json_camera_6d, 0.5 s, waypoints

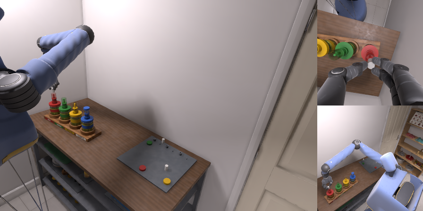R -856 -149 1621, -13 88 45, -88 -31 37, 9, tips 0 -18 176, 15 14 178, -15 14 177. Base. Camera 951, 10 -89 -44
{"arm": {"position": [-0.856, -0.149, 1.621], "rotation": [-0.466, 0.349, -0.813, -0.876, -0.312, 0.368], "gripper": 0.009, "thumb": [0.000, -0.018, 0.176], "index": [0.015, 0.014, 0.178], "middle": [-0.015, 0.014, 0.177]}, "base": [0.000, 0.000, 0.000]}

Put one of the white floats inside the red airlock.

{"arm": {"position": [-0.856, -0.146, 1.622], "rotation": [-0.464, 0.331, -0.821, -0.875, -0.316, 0.367], "gripper": 0.000, "thumb": [0.000, -0.013, 0.175], "index": [0.015, 0.009, 0.176], "middle": [-0.015, 0.011, 0.176]}, "base": [0.000, 0.000, 0.000]}
